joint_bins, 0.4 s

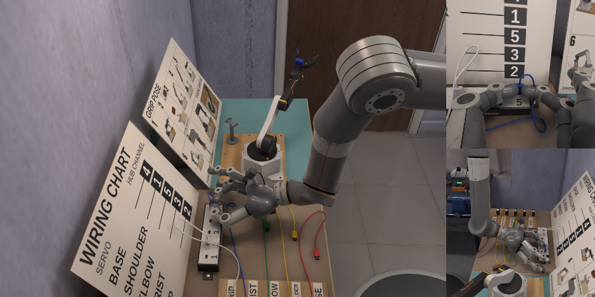R joints -38 67 -18 117 33 -84 131, 685 204 54, 91 26 -32, 28 -96 2, 4, tips 0 -16 159, 30 93 177, 0 11 161, -30 93 177. Torso joints 872. Camera 321 830 888, 34 -66 -66, -91 -42 -5

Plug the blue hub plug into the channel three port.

128 130 129 126 129 128 128 0 128 128 127 128 128 128 128 127 127 128 128 128 128
